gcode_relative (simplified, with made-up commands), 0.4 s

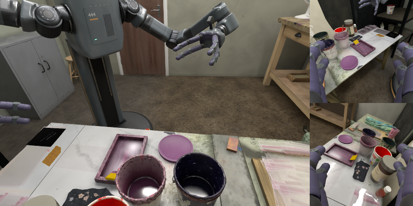R 509 -535 281, 64 69 -34, 77 -57 30, 151, tips 22 -87 176, 22 87 176, -22 87 176, -22 -87 176. L 625 112 301, -6 -95 -29, -99 10 -10, 151, tips 22 88 176, 22 -88 176, -22 -88 176, -22 88 176. Camera 1001 -473 527, -61 56 -56, 71 70 -7

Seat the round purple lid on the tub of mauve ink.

T2 G91 G1 X8.0 Y-20.5 Z-12.5 A1.4 B0.7 C2.5 S151.3
